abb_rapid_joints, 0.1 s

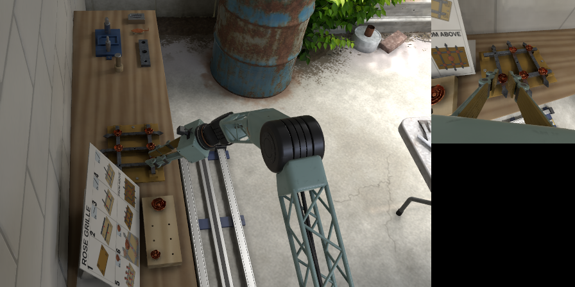R joints -7 57 83 71 41 60, 1013 339 806, 24 66 -71, 94 -34 0, 29. Torso joints 31. Base. Camera -32 452 2185, 61 -20 -77, -17 -98 11
MoveAbsJ [-7.3,57.0,82.7,71.4,41.3,60.3], vmax, fine, tool0;
g_MoveTo 29.2;
Set_torso [30.8];
Set_base [0.0,0.0,0.0];

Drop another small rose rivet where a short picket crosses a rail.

MoveAbsJ [-7.3,57.3,82.8,71.9,41.1,59.7], vmax, fine, tool0;
g_MoveTo 0.0;
